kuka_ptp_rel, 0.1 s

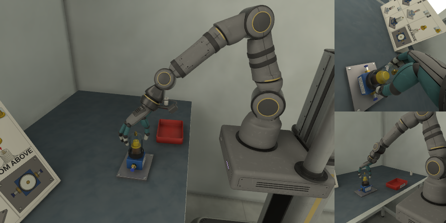R joints 16 15 28 117 21 17 -41, 489 124 962, -2 0 -100, 86 52 -2, 54, tips 13 6 104, 18 72 105, 3 72 105. Torso joints 560. Base. Camera 362 699 1371, 5 -89 -46, -100 -8 5

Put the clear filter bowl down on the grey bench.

PTP_REL {A1 -12.86, A2 -0.35, A3 -11.73, A4 0.21, A5 -11.56, A6 0.28, A7 18.39}
GRIP(53.5)
